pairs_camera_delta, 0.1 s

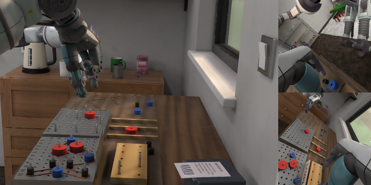R -126 -18 919, 17 96 23, 27 -27 92, 32, tips 21 22 153, 21 95 155, 8 54 92. L -273 -41 1700, 14 98 14, 37 -18 91, 22, tips 21 -28 153, 22 -88 155, 9 -54 93. Camera 463, 4 -97 -25

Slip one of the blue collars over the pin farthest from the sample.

R: position x=+0 y=+0 z=+0 grip=-1 index index_x=+0 index_y=+0 index_z=+0 middle middle_x=+0 middle_y=+0 middle_z=+0 | L: position x=-1 y=+5 z=+4 rotation rx=+0.3 ry=-0.1 rz=+0.1 grip=+1 thumb thumb_x=+0 thumb_y=-1 thumb_z=+0 index index_x=+0 index_y=+0 index_z=+0 middle middle_x=+0 middle_y=+0 middle_z=+0
